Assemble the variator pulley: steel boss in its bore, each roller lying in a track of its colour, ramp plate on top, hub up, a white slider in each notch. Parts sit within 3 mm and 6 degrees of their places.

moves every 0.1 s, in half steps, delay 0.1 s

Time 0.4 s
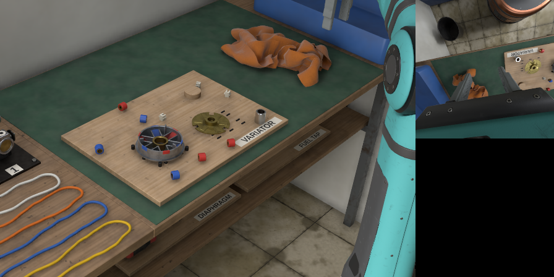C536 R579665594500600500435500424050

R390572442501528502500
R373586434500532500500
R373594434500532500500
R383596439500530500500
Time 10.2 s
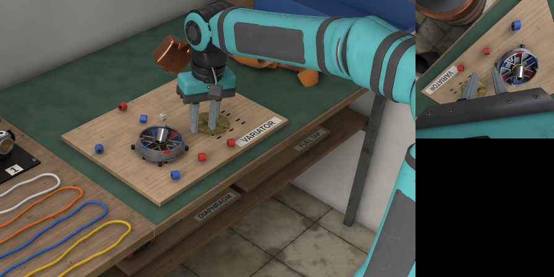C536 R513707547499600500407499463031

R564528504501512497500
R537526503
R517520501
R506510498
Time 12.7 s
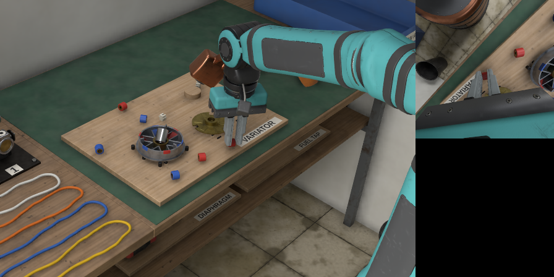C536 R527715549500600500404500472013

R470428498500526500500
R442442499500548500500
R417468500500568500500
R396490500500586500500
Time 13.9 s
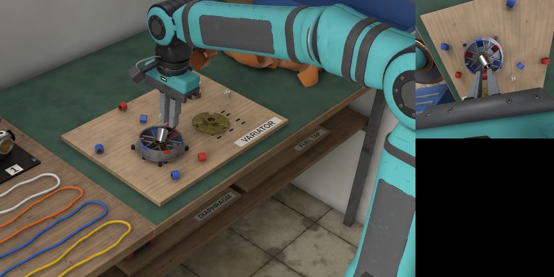C536 R492706548500600500425500566013

R502516499
hold
hold
hold
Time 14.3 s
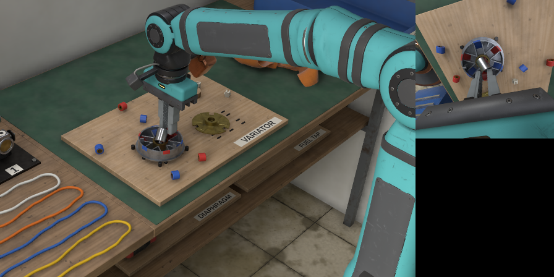C536 R492709548500600500425500567013

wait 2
R499498498
R498500497
R498502497
R498504497
R501508497
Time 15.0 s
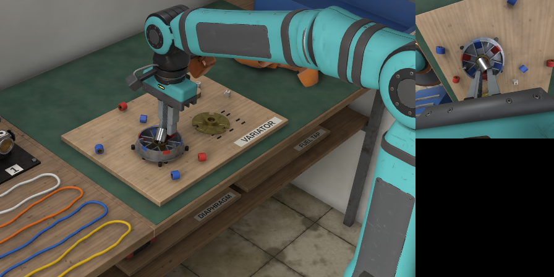C536 R492710548500600500425500566013

R501510497
R502510499
hold
hold
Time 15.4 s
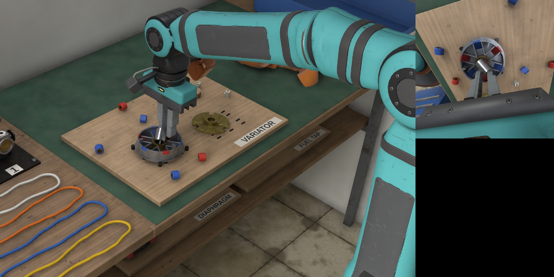C536 R491711548500600500425500567013

hold
R501500497500500500510
R501500497500500500504
R501498497
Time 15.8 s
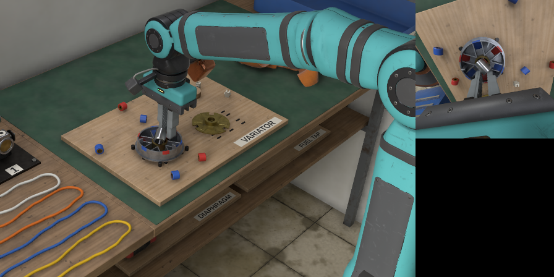C536 R492712548500600500425500566018

R502484499
R499470503500498500512
R492466514500488500500
R483474530500476500500
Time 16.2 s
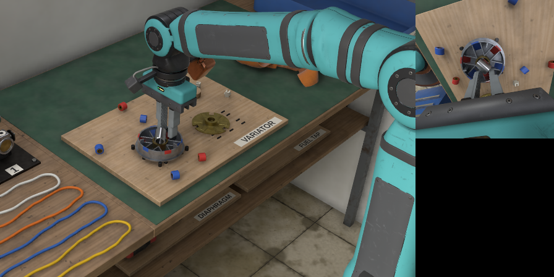C536 R491710548500600500425500566029

R468486558500456500500
R456492580500440500500
R449498591500432500500
R451500588501434502500
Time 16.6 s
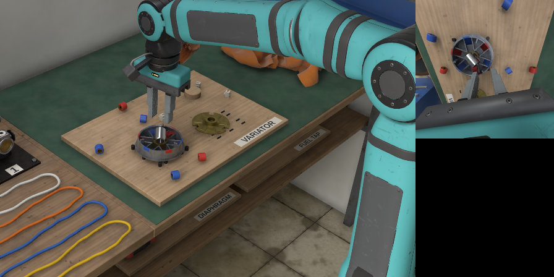C536 R486706557501600500412501547029

R465506567501448502500
R476512544501466502500
R490522521501482502500
R495526508
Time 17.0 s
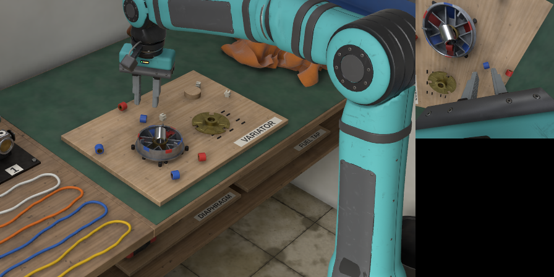C536 R478708570500600500401500514029

R500522500
R501514497
hold
hold
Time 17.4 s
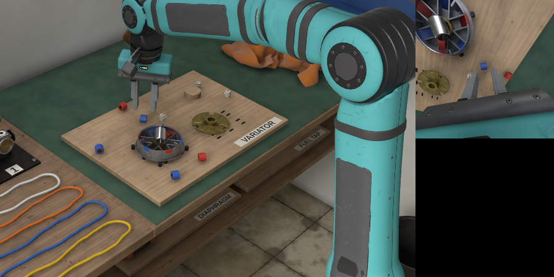C536 R478712571500600500401500511029

hold
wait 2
R500508500
R500516500500502500494
R500516500
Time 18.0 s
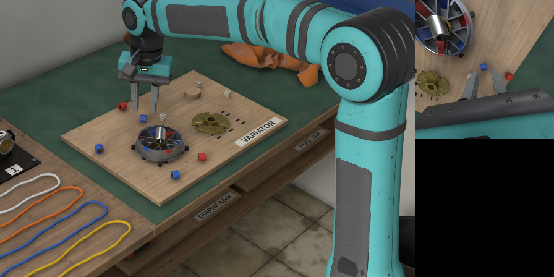C536 R478713571500600500401500511029

R501510497
R501504497
hold
hold
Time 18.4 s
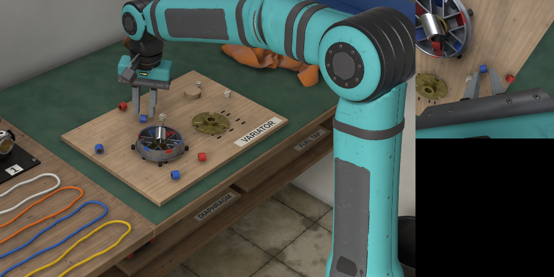C536 R478716571500600500401500512023

R502498499500500500477
hold
hold
hold
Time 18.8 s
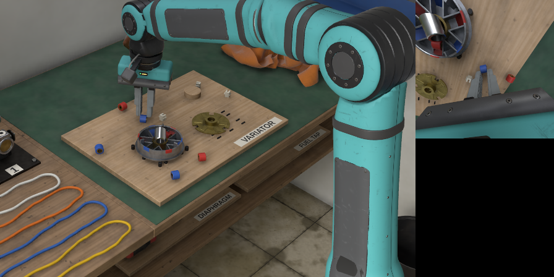C536 R478716571500600500401500512013

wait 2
R501482497
R501464494
R503438479502510499500
R508426457500524500500
R518440420500544500500
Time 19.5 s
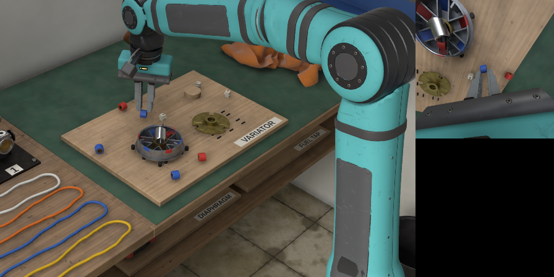C536 R478711570500600500401500513013

R526466391500560500500
R526488377500568500500
R525498382500566500500
R519508410499552498500
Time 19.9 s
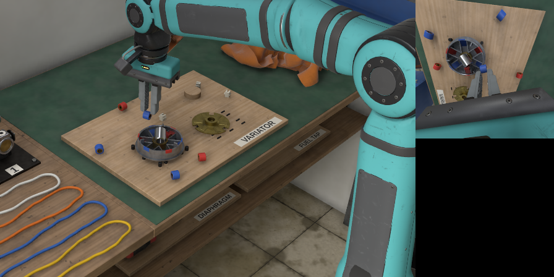C536 R482703553500600501411500545013

R514518439497534499500
R506526468497516499500
R503530486
R502522496500502500500
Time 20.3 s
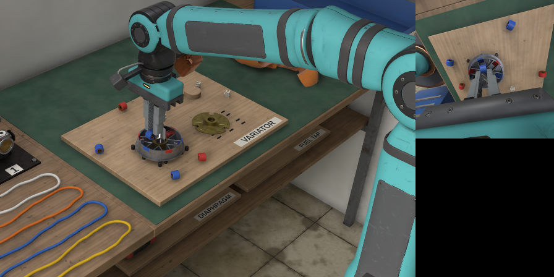C536 R485706541500600500425500566013

R502514499
R502506499
hold
hold
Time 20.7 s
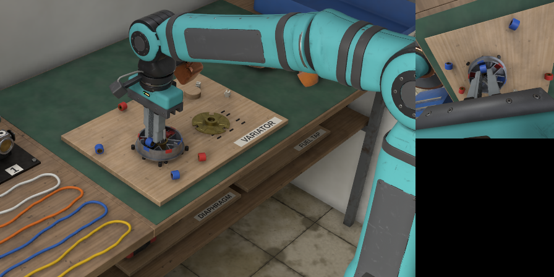C536 R485709540500600500425500567013

hold
hold
R502482499
R501466497
R493460488
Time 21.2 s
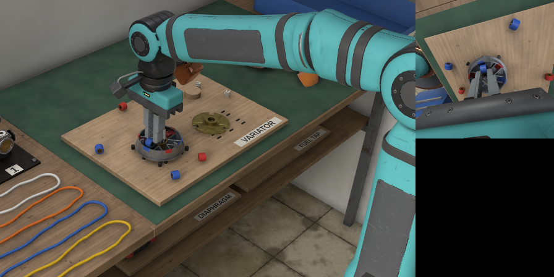C536 R485709540500600500425500567013

R481468477
R463480460
R451492446
R456504450
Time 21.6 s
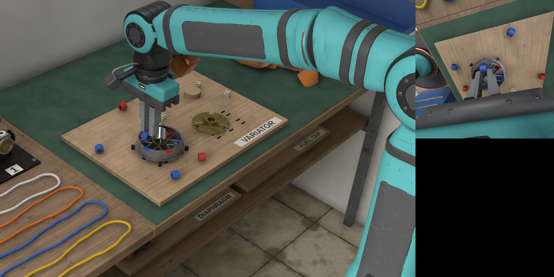C536 R482703537500600500425500567013

R470516464
R487536482
R496552493
R501552497
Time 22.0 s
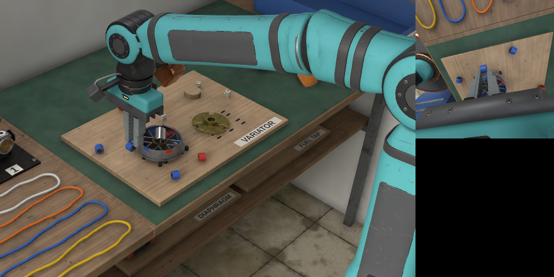C536 R475706530500600500425500567013

R502542499
R502524499
R502514499
hold
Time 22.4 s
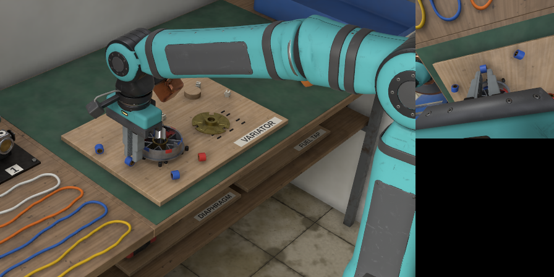C536 R475715529500600500425500567013

hold
hold
R502498499500500500510
R502498499500500500505
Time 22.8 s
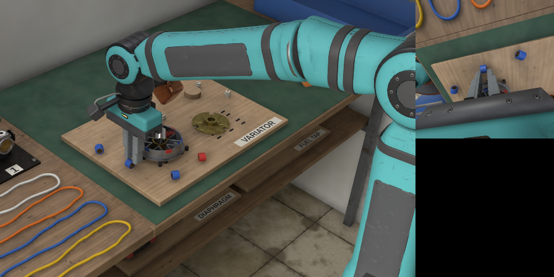C536 R475716529500600500425500567013

hold
hold
R502496499
R502484499
R502468499500500500518
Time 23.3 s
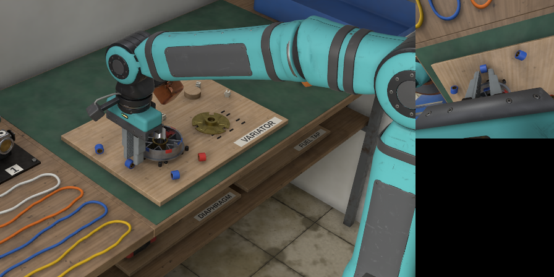C536 R475716529500600500425500567018

R502450499
R502440499500498500500
R506442506495492503500
R513454513485482507500
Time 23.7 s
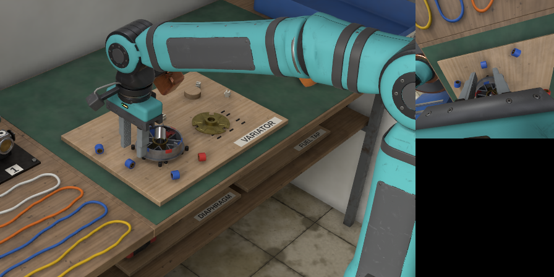C536 R475708529500600500425500566036

R523472526473466510500
R531486537462452515500
R539496546453440520500
R544500550448434523500
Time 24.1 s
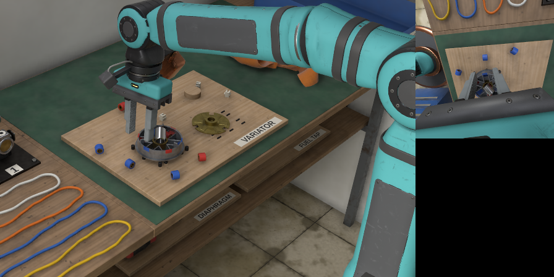C536 R479702533497599485414505551036

R542506547450436522500
R537508540457444518500
R527508528468458513500
R518506517479472508500
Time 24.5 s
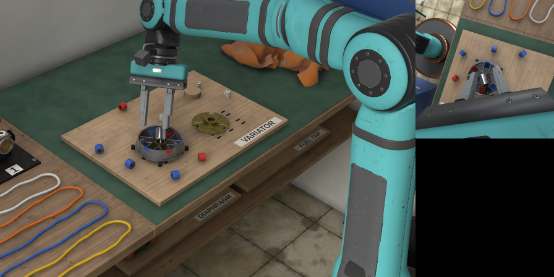C536 R486703542497589454401503513036

hold
hold
R502498499
R502498499500500500500
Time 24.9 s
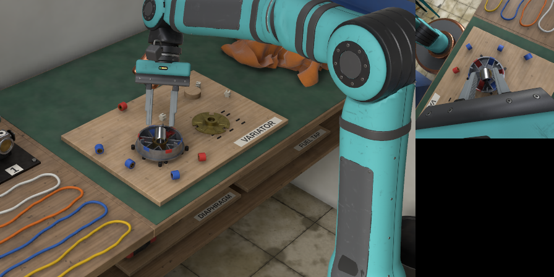C536 R488704545500584446400500500036

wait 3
R501498497
hold
R500498496
hold
hold
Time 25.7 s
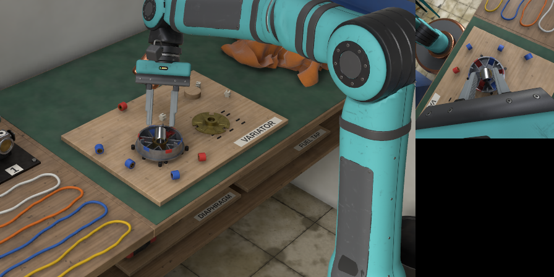C536 R488705545500584446400500500036

hold
R502506499500498500500
R502516499500496500500
R502524499500496500500
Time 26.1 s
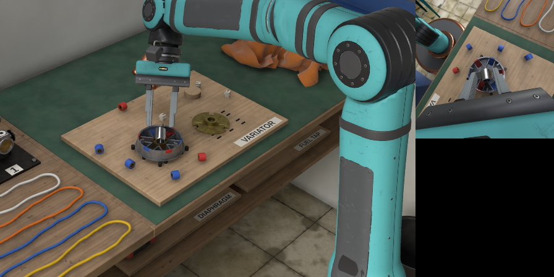C536 R488705545500584446400500500036

R501526497
R501522497
R501518497500500500497
R502510499
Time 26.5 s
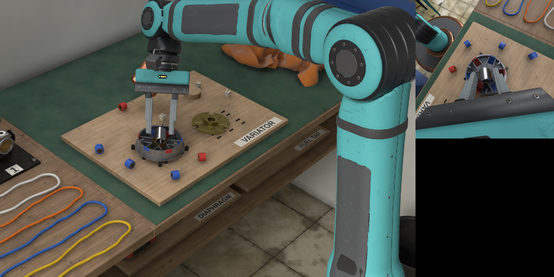C536 R488710545501584446400500498035

R502506499
hold
hold
R501498497500500500467
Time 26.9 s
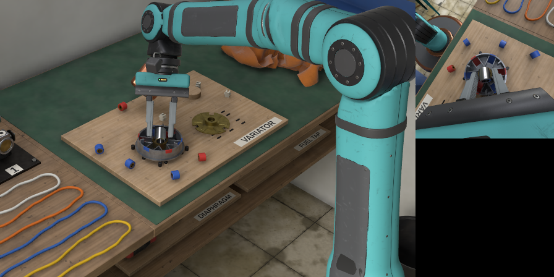C536 R488711545501584445400500498033

hold
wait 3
R499494498
R499488498
R502478499
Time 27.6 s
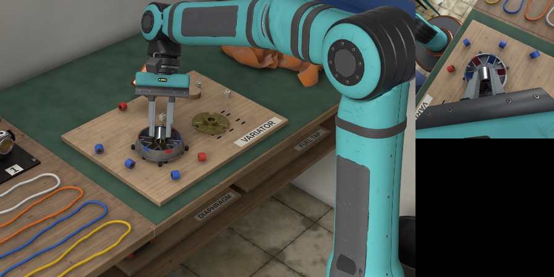C536 R488711545501584445400500498023

R502472499
R502472499
R501478497
R501486497
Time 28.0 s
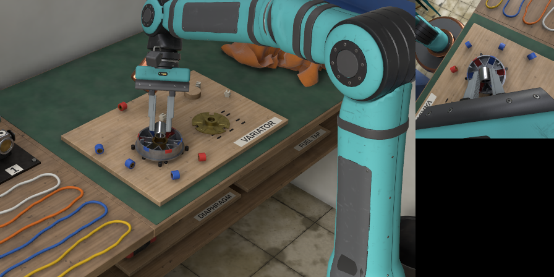C536 R488707545501584446400500498023

hold
hold
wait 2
R498492504509500499500
R494488513521500499500
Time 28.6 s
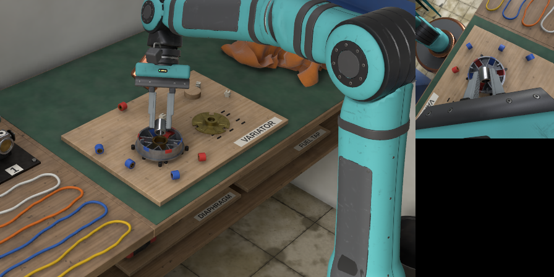C536 R488706545501584445400500498023

R489486524538500500500
R484488534552498500500
R479490542567500500500
R476492548574500501500
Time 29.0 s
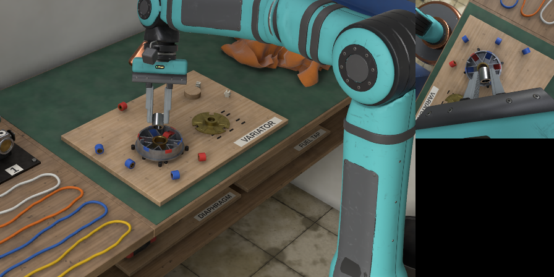C536 R486704548501593462400501498023

R475494551578500500500
R475496554579500502500
R476500555581500501500
R477502553578500500500
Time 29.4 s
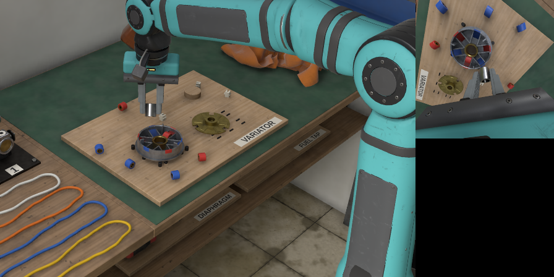C536 R481704558501600508400501499023

R478508547571498500500
R481516541562498501500
R485524528546498502500
R490532518530498502500
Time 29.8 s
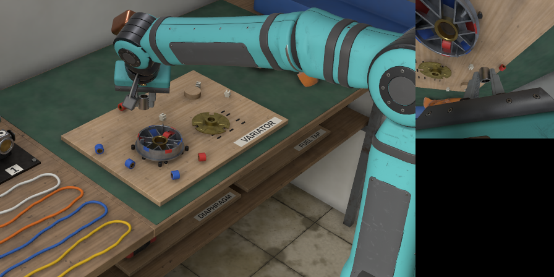C536 R477705567500587550400501499023

R495538508514500500500
R499540503
R502534499
R502526499
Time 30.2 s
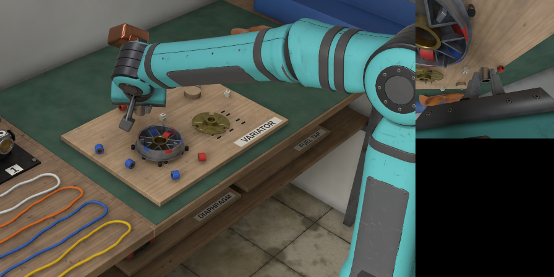C536 R476712569499579561400500498023

R502516499
R502510499
hold
hold
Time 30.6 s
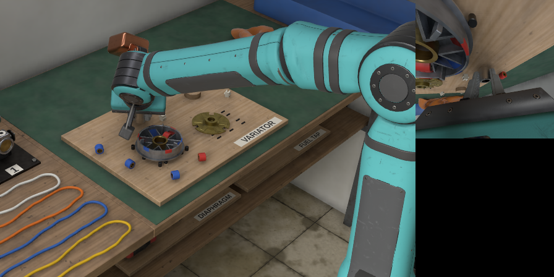C536 R476716569499579561400500498023

hold
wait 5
R503498501502500499510
hold
R502498499
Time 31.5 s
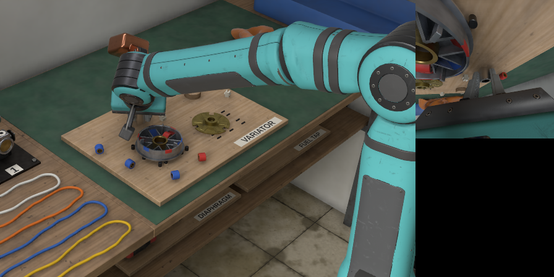C536 R476716569499579561400500498023

hold
R502494499500500500507
R502488499
R502480499497502502500
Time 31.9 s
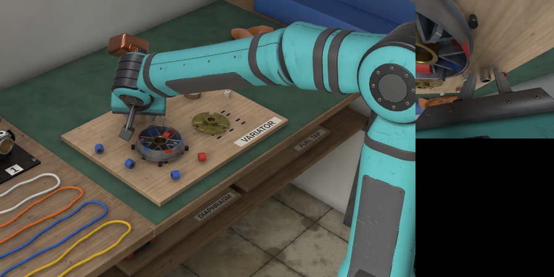C536 R476716569499579562400501498040

R501474497489506505500
R502470499475514506500
R500470500462522507500
R500476500449530509500
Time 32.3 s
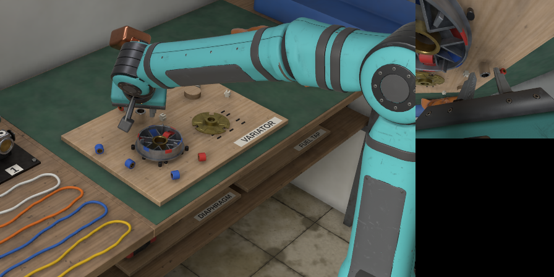C536 R476712569500583556400499502040

R500484500439534512500
R502490499438534514500
R502496499444532512500
R501498497455526507500
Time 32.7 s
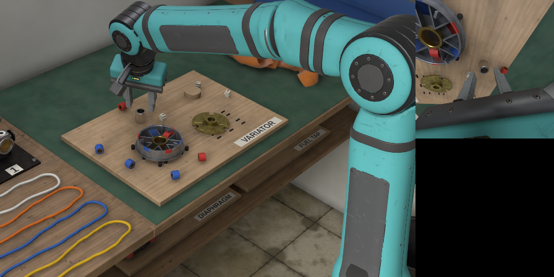C536 R476710569503597524403497523040

R501500497468518506500
R501500497482510505500
R502498499492504503500
hold
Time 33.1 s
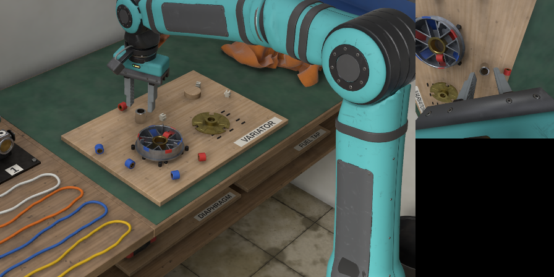C536 R476710569500600501407500536040

hold
hold
hold
R501510497500500500503
R501518497500500500493
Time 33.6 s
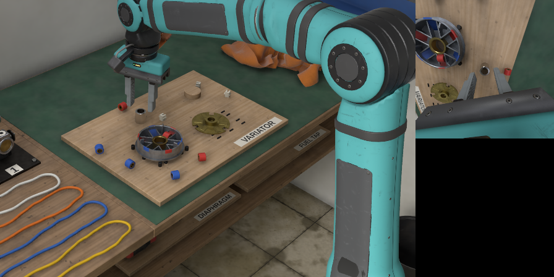C536 R476710569500600500407500536040

R501520497
R499512498
hold
R502500499
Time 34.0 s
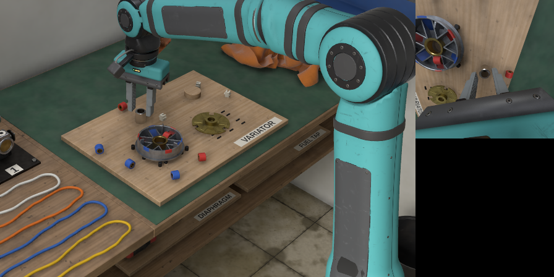C536 R476713569500600500407500536033

R502498499500500500467
R502498499
hold
hold
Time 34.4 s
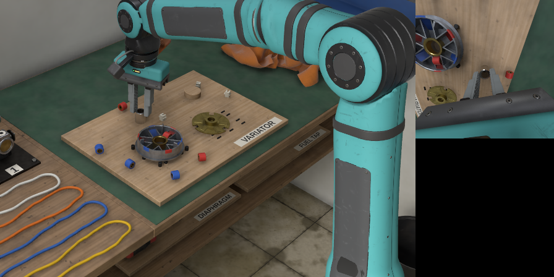C536 R476713569500600500407500536023

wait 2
R502482499
R502464496
R508440483500504500500
R515426464500508500500
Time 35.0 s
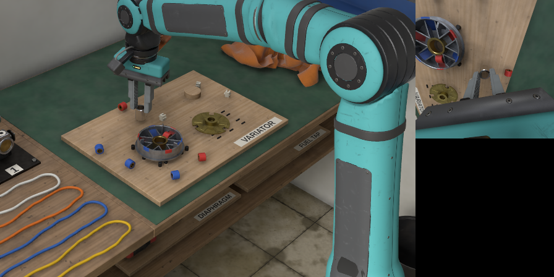C536 R476710569500600500407500536023

R529440434500516500500
R540464411500522500500
R547486399500526500500
R545496403500524500500
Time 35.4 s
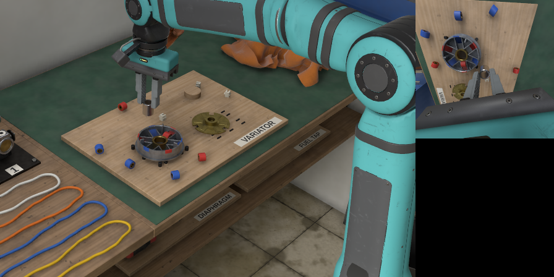C536 R482701557500600500411500546023

R536504425500518500500
R523510450499512498500
R510518475499506498500
R505524490
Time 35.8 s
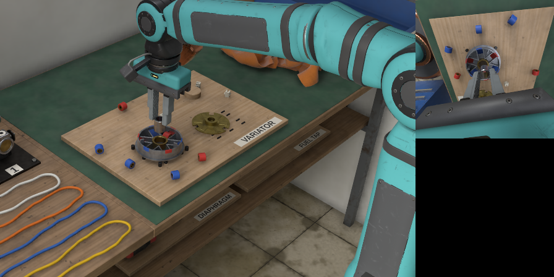C536 R488702545500600500417500555023

R502522496
R502514499
hold
R502500499
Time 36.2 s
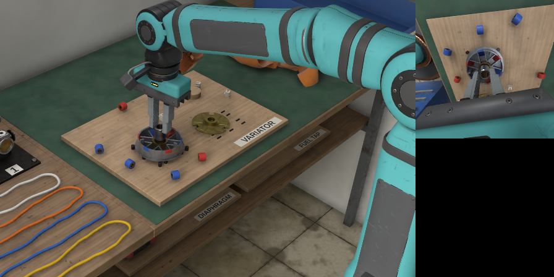C536 R488706544501600500417500556023

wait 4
R502502499
R502504499
R502506499500502500500
R500504500
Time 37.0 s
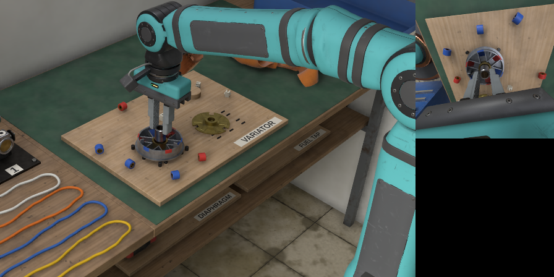C536 R488707544501600500417500556023

R500504500
R501506497
R501508497
R502510499
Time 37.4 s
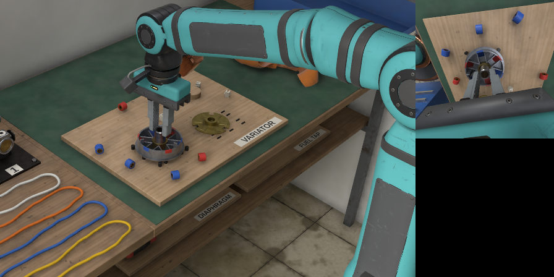C536 R488708544501600500417501556023

R502512499
R502512499
R501512497
R502510499
